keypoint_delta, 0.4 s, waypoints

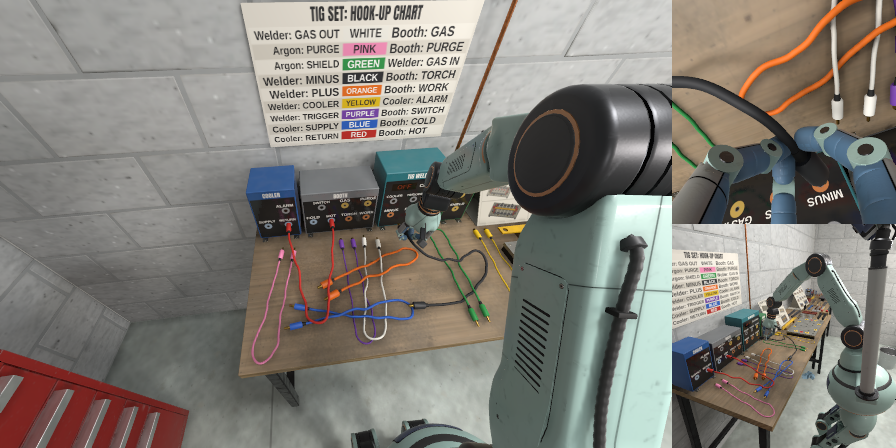R 230 568 496, -6 98 20, -72 -18 67, 2, tips 0 -1 145, 14 10 145, -8 4 143. Base. Head -8 46. Camera 685, 0 72 69, 100 0 0

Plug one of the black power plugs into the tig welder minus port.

R489546557514503486496494522t500523483i471481477m523487481 B500500500 E502500
